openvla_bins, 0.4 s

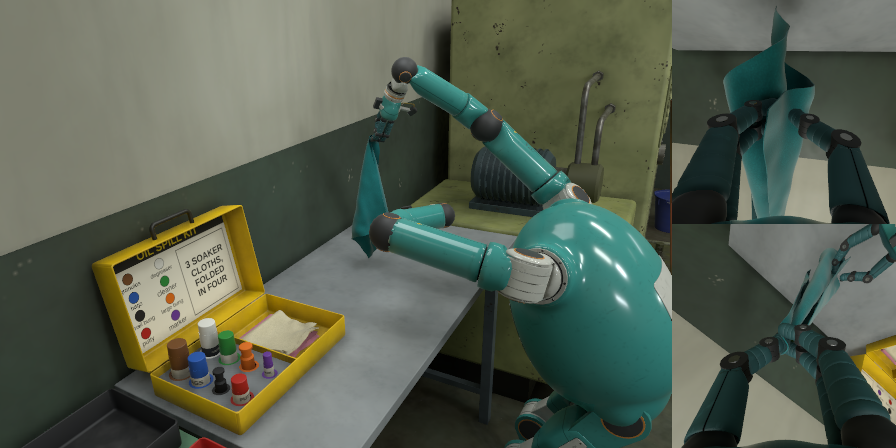R 124 -267 1612, -27 66 70, 9 75 -66, 0, tips 0 -3 145, 12 2 146, -12 3 147. L 142 -2 1685, -71 10 70, -65 32 -69, 10, tips 0 14 145, 12 -13 146, -12 -14 146. Base. Camera 1643, -6 -93 -37

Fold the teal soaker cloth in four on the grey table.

128 128 128 128 128 128 0 128 128 128 128 128 128 128 128 128 128 128 128 128 128 128 0 128 124 128 128 133 128 128 132 128 128 128 128
